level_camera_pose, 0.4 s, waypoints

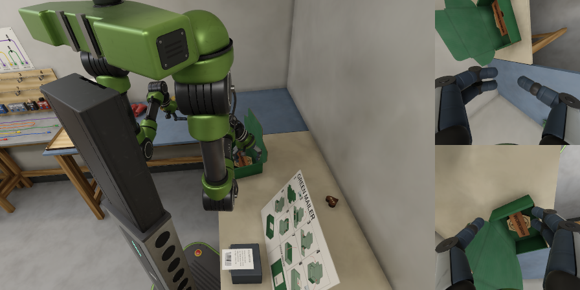R 65 817 876, 6 99 12, -99 4 14, 81, tips 0 -49 145, 12 48 147, -12 48 147. L -226 731 1141, 73 68 4, -66 69 29, 30, tips 0 24 130, 12 -23 130, -12 -23 130. Base. Camera 992, -6 63 77, 100 10 0
R516704469506599512401504514081t500500500i500500500m500500500 L443683535573568504434569529030t500500500i500500500m500500500 B500500500

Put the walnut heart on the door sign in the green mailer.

R530704456508599508411504545081 Li500501500
